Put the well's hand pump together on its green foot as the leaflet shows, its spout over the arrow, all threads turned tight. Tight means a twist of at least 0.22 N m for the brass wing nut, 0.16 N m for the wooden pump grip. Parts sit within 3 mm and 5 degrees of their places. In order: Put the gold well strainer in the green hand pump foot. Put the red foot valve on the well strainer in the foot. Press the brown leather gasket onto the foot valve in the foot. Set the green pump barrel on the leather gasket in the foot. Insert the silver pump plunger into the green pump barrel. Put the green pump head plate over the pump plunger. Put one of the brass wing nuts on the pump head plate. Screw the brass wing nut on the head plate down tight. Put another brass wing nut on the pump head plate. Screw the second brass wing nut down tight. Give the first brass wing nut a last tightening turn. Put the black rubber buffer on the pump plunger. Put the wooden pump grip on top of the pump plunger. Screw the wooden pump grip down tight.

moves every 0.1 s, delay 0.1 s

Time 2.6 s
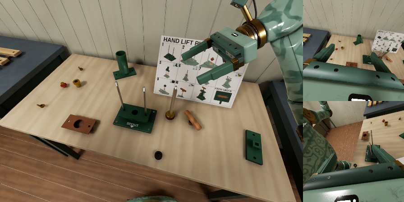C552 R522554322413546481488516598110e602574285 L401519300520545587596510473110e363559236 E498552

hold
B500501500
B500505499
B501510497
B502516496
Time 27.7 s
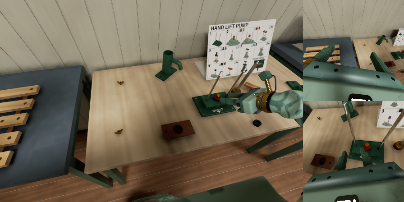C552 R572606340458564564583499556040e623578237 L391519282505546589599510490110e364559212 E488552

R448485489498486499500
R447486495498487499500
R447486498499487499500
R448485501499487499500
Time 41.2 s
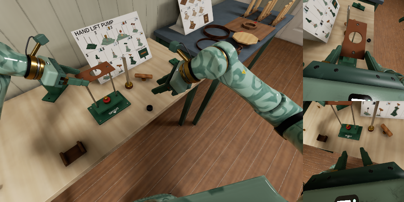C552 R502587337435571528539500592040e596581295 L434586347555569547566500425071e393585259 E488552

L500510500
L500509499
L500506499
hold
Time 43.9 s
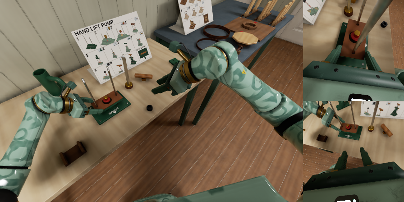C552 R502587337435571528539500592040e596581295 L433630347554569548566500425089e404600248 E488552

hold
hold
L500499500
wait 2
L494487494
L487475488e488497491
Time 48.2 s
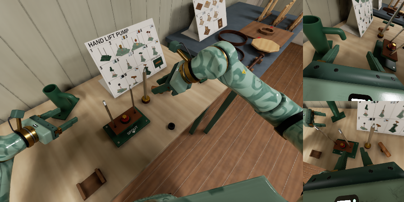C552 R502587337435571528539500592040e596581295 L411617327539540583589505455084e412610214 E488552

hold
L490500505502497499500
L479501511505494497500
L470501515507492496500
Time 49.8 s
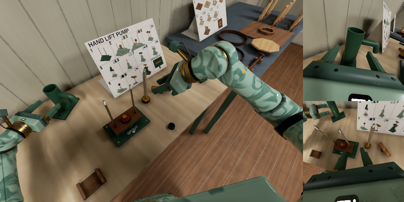C552 R502587337435571528539500592040e596581295 L384618344519517597598500480084e415610230 E488552

L504505526
L504504522
L503503518
L503501510
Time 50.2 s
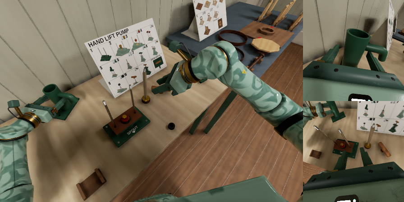C552 R502587337435571528539500592040e596581295 L386621356519517597598500480084e414607241 E488552

L502500503500501500500
hold
hold
L500499500500500500460
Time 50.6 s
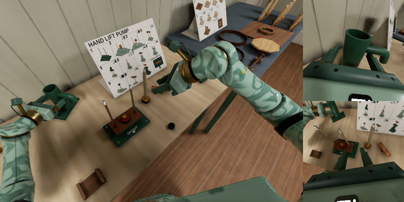C552 R502587337435571528539500592040e596581295 L387621357520517596598500479084e414607242 E488552

L500499500500500500460
L500499500500500500460
L500500499500500500490
L500500499500500500490
L500500499500500500490
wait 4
L502484499e501501499
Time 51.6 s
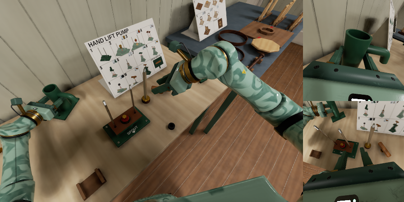C552 R502587337435571528539500592040e596581295 L386621357520517596598500479058e414607242 E488552

L505468498500501500500e500501496
L516452495502504500500
L529446490502506500500
L539449488502508499500
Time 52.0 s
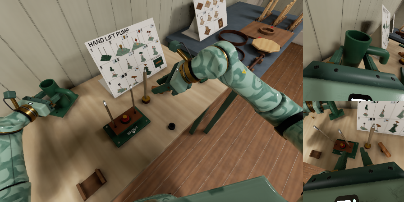C552 R502587337435571527539500592040e597581294 L393607354524520595597501475057e414608238 E488552

L542452488503510498500e501502493
L543456488503510499500e502502497
L543457488502510499500e501500499
L544457487502510499500
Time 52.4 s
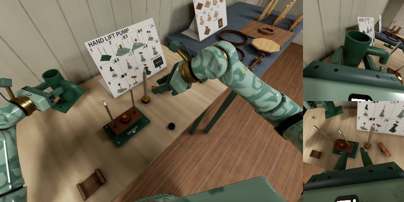C552 R502587337435571527539500592040e597581294 L408592350536519592593501464058e413608236 E488552

L544456487502510499500
L543456486502510499500
L543456486502510499500
L544457486502510499500
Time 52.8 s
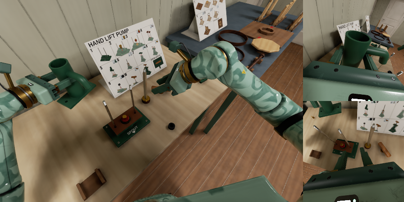C552 R502588337435571527539500592040e596581294 L426577344548519585587500451058e412607237 E488552

L544458486502510499500e502495518
L545459485502510499500e504495520
L547461484502510498500e504494522
L549466484501510498500e506494522
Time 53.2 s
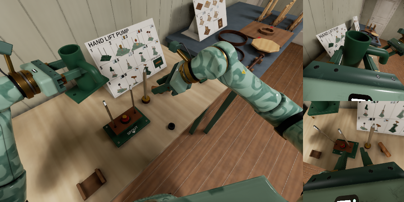C552 R502588337435571527539500592040e596581294 L445562338560519578579500439058e411605244 E488552

L549471483501510499500e510495521
L548478483502509499500e513497517
L543487484501508499500e515501511
L529501489501506499500e513506499
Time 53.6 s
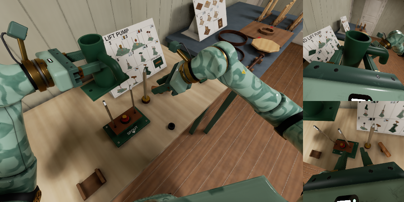C552 R502588337435571527539500592040e596581294 L465553332570518570571501429058e414602253 E488552

L514512494
L504511497500501499500
hold
L499496499
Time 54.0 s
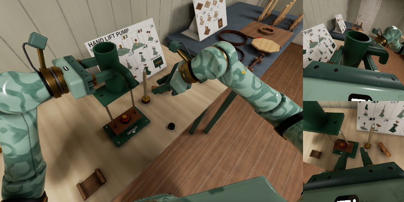C552 R502588337435571527539500592040e596581294 L471557330572518567568501426058e418605250 E488552

L500497499500500498500
L500497499
hold
L500499498501501498500
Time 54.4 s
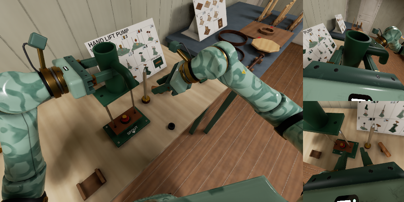C552 R502588337435571527539500592040e596581294 L471557330573517567568500426058e418605250 E488552

L500503498
L499506498500502498500
L500506498
L500506498
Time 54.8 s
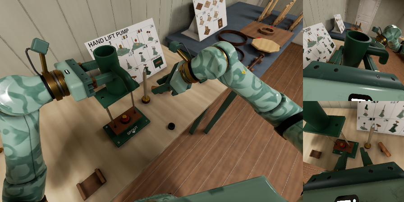C552 R502588337435571527539500592040e596581294 L471560330574516565566499425058e419606248 E488552

L500507498
L500507498
L500507498
L500507498
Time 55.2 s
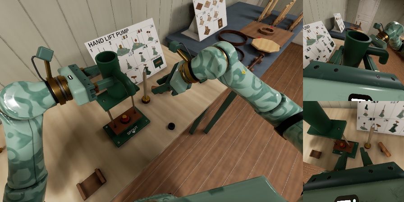C552 R502588337435571527539500592040e596581294 L471564330574516565566500425058e419607245 E488552

L500507498
hold
L501499498
hold
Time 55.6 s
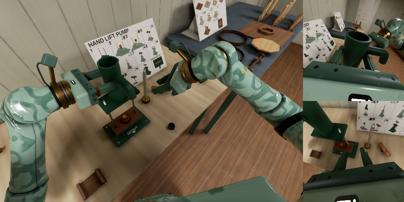C552 R502588337435571527539500592040e596581294 L471568330574516565566499425058e420608242 E488552

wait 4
L500496498
hold
hold
hold
L500509498
L500522498
L500528498e507508480
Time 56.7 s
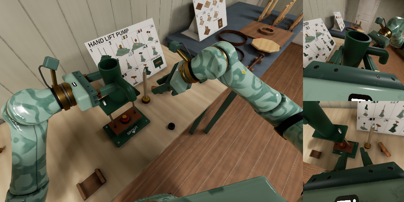C552 R502588337435571527539500592040e596581294 L471573330574516565566500425058e420610238 E488552

L500527498e508507482
L500528498500500499500e507505483
L500527498e505504484
L500527498e505503486
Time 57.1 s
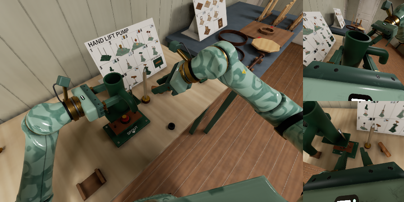C552 R502587337435571527539500592040e596581294 L471584330574516565566500425058e422612232 E488552

L500527498e505502488
L500527498e504502489
L500527498500501500500e504501490
L500525498e504501492
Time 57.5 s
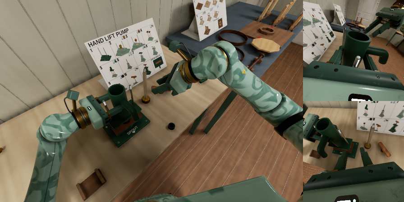C552 R502587337435571527539500592040e596581294 L471598330575516564565500424058e425613225 E488552

L499521499
L500516498
L500509498
L500503498
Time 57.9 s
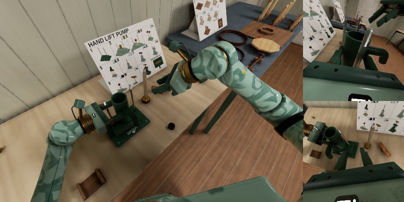C552 R502587337435571527539500592040e596581294 L471606330575516564565500424058e426613223 E488552

hold
hold
L500504499499500501516
L500505499
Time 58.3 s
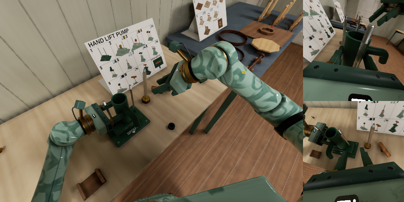C552 R502587337435571528539500592040e596581294 L471607330575515564565501424059e426613223 E488552

L500504499
hold
hold
hold
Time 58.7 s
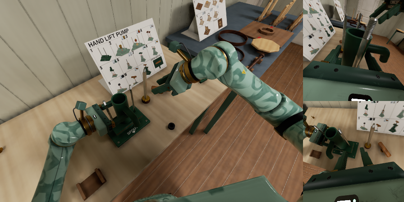C552 R502587337435571528539500592040e596581295 L471608330575517564565500424074e426613223 E488552

hold
hold
L500500500
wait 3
L487497489
L473494477
L463492468e479495469
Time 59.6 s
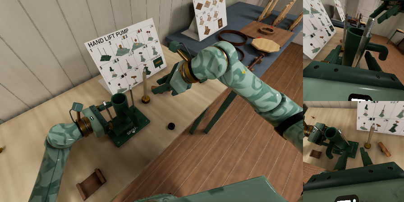C552 R502587337435571527539500592040e596581294 L467608327575517564565500424074e424613222 E488552

L460492465499500501500e478492465
L458498463496499504500e474488463
L458504462493498507462e471484463
L457508462491498509500e470481464
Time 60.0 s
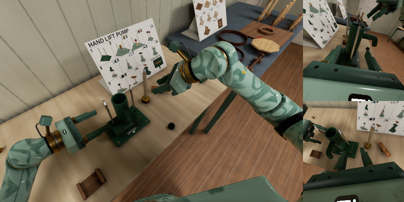C552 R502588337435571527539500592040e596581295 L450606312573522565566500425073e414610208 E488552

L457509462490498510500e472478465
L457510462490498511500e474475466
L456510462490498511500e477472466
L456509462490498510500e480470467
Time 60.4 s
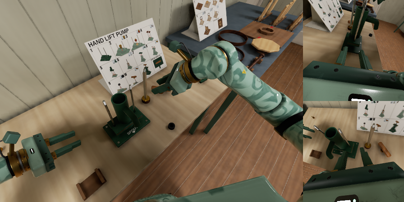C552 R502587337435571527539500592040e596581295 L429611294565544562569500428036e400597188 E488552

L456509461490498510500e484470469
L456510461489497511500
L457510462489497511500
L460508465490498510500
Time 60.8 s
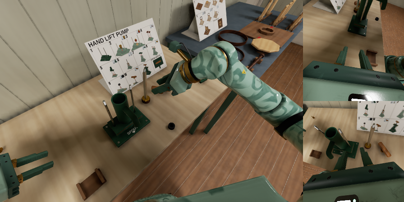C552 R502587337435571527539500592040e596581295 L413614280555560557572500431036e396588179 E488552

L466507470492499508500
L479504482495499505500
hold
hold
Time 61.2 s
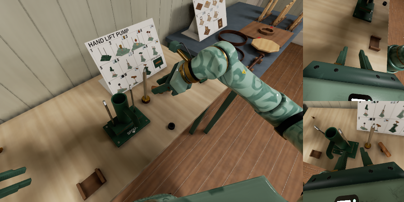C552 R502587337435571528539500592040e596581295 L402617270548570552573500432036e393578171 E488552

hold
L500500499 B502497500
B508486501
B515473501
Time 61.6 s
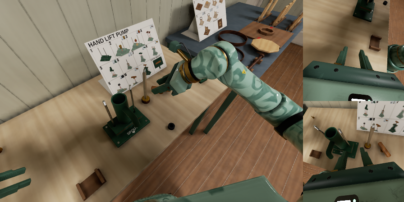C552 R502587337435571528539500592040e596581295 L402617270548570552573500432036e393578171 E488552

B521463501
B523458502
B522460502
B518468501
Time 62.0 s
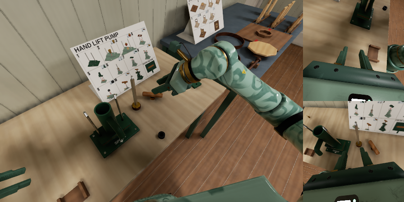C552 R502587337435571527539500592040e594581293 L401617270548570552573500432036e391578169 E488552

B511481501
hold
hold
hold
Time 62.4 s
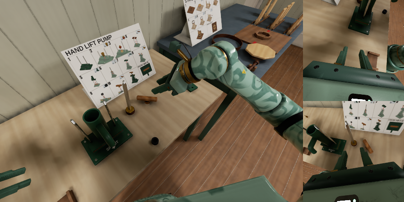C552 R502587337435571527539500592040e596581295 L402617270548570552573500432036e393578171 E488552

hold
hold
hold
hold
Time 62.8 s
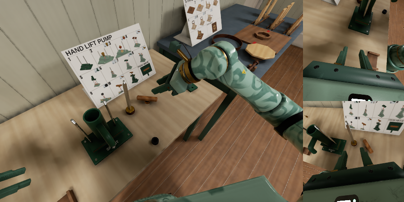C552 R502587337435571528539500592040e596581295 L402617270548570552573500432036e393578171 E488552

R486502504500501500500
R470504508500503500500
R457505512500505499500
R452506513500505499500
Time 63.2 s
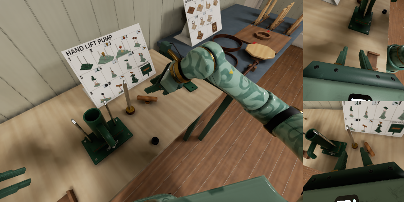C552 R494589340436571529542500591040e590582298 L402617270548570552573500432036e393578171 E488552

R456505511500505499500e463492521
R464504509500504499500e474486520
R479502506e486489512
hold
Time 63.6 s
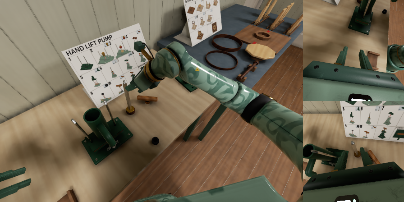C552 R476591345440573532547500588040e574579307 L402617270548570552573500432036e393578171 E488552

hold
hold
hold
hold
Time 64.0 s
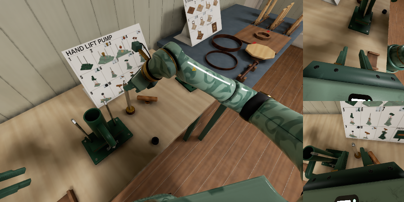C552 R476591345439572533547500588040e574579307 L402617270548570552573500432036e393578171 E488552

R496511503500501501500e500499501
R492522507e498502499
R490526508
R490524507
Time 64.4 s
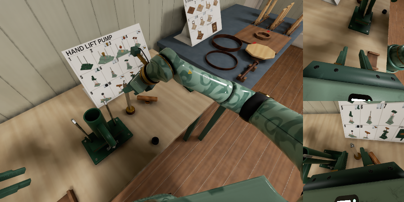C552 R474597347439572533548500588040e573579307 L402617270548570552573500432036e393578171 E488552

R491521505
R492517504
R496509503
hold
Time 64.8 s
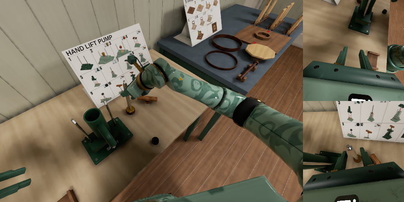C552 R470606349439572533548500588040e569583305 L402617270548570552573500432036e393578171 E488552

hold
hold
R500500499
R500500499500500500460
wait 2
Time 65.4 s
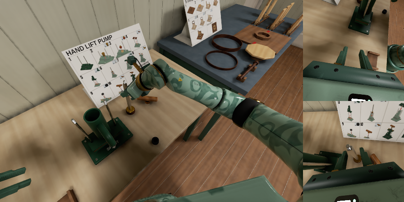C552 R470606349439572533548500588023e569583305 L402617270548570552573500432036e393578171 E488552

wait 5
R501499500
hold
hold
hold
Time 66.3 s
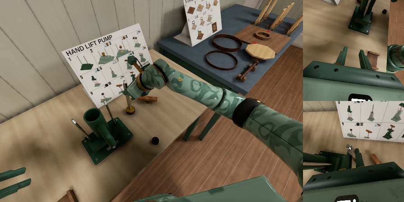C552 R470606349439572533548500588012e570583305 L402617270548570552573500432036e393578171 E488552

R499484499
R497468498501498500500
R490457495501492500500
R483455490500486501500
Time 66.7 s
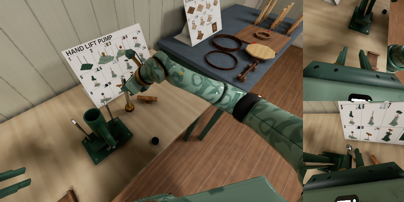C552 R469598348438572532546500589012e569580308 L402617270548570552573500432036e393578171 E488552

R478457488500483501500
R477462487501482501500
R477465486501481501500
R478465486501481501500
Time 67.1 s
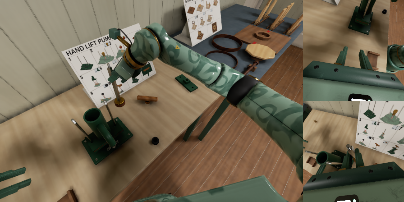C552 R460581343432572515522500598012e563569315 L402617270548570552573500432036e393578171 E488552

R478464487501482500500
R479465487501482500500
R479466486500482501500e473477505
R480466485500482501500
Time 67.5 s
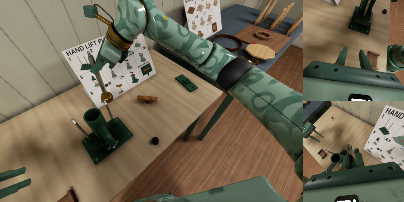C552 R451567337431572496494500600012e553558319 L402617270548570552573500432036e393578171 E488552

R482467484501482501500
R485469483501482501500
R489472480500482500500
R494475477500482500500
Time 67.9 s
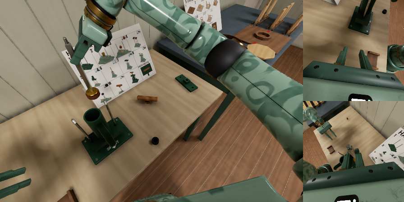C552 R443554330434572477468500595012e542547320 L402617270548570552573500432036e393578171 E488552

R501479473501482501500
R507484469501482501500
R513491466500482500500
R515498467500484500500
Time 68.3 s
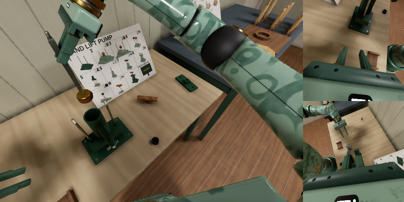C552 R444546318442572461444499583012e537540319 L402617270548570552573500432036e393578171 E488552

R512508478500490500500
R507516489499495500500e503516500
R503513496499498500500
hold
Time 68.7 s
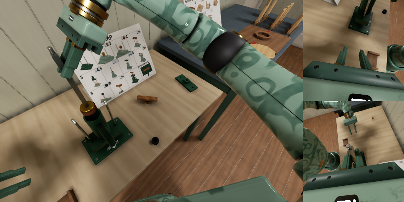C552 R448550310448572454433500575012e539543320 L402617270548570552573500432036e393578171 E488552

hold
hold
R500503500
R500506500
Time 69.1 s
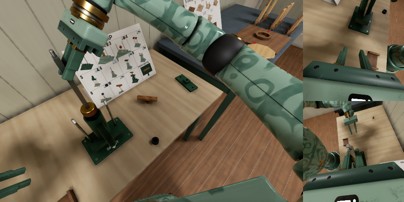C552 R448551310448572454433500574012e539544320 L402617270548570552573500432036e393578171 E488552

R500507499
R500507499499500499500
R500507499
R501507500
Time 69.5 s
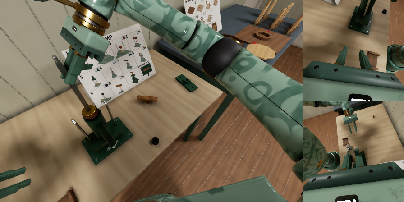C552 R447554310449572453433501574012e539546320 L402617270548570552573500432036e393578171 E488552

R501507500
R501508500
R500514499
R500521499
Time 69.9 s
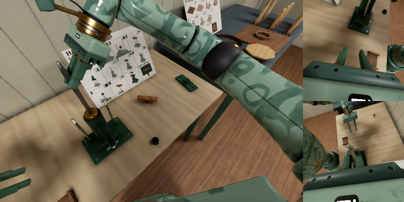C552 R448560310449572453433501574012e540549319 L402617270548570552573500432036e393578171 E488552

R501527500
R501531500
R501532500
R501532500
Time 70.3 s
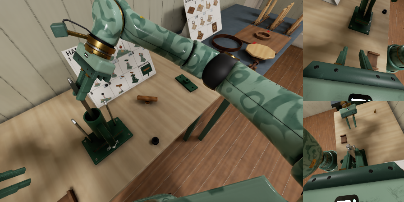C552 R448571310449572453433501575012e541555318 L402617270548570552573500432036e393578171 E488552

R501530500
R501526500e501517495
R501519500
R500512499
